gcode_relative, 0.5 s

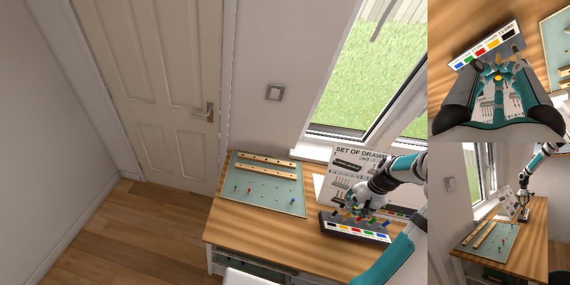R 526 -234 147, 0 0 -100, 99 14 0, 12, tips 0 -15 146, 13 -4 146, 7 11 147, -8 12 146, -14 -5 147. Base. Camera 22 209 845, 70 21 -68, 28 -96 0

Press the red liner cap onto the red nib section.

G91 G1 X2.0 Y34.2 Z38.5 A0.0 B0.0 C0.0 S29.0
M100 (thumb) 0.0 -8.2 0.1
M100 (index) 7.9 -3.1 1.3
M100 (middle) 5.7 7.3 0.3
M100 (ring) -4.9 5.9 0.4
M100 (little) -7.4 -2.2 0.3
